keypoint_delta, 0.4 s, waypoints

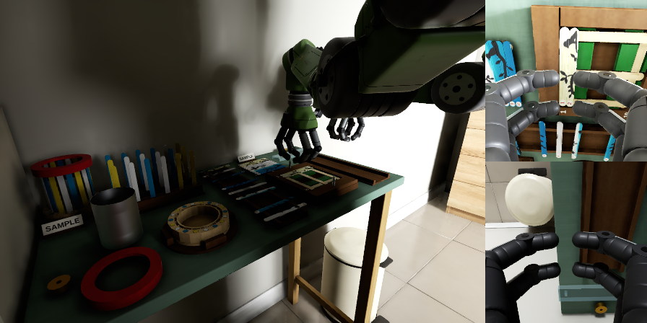R 322 209 777, 0 100 -1, -83 0 -55, 12, tips 18 -14 131, 18 14 130, -18 14 131, -18 -14 130. L 137 223 639, -2 100 3, 56 4 -83, 12, tips 18 14 130, 18 -14 131, -18 -14 131, -18 15 131. Base. Camera 280, -1 33 95, 100 4 0

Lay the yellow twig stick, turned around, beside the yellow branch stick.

R500500500496500498503500503t500501499i500499500m500500500r500501500 L359491541506500494499501501t500500500i500501500m500500500r500500500 B500500500
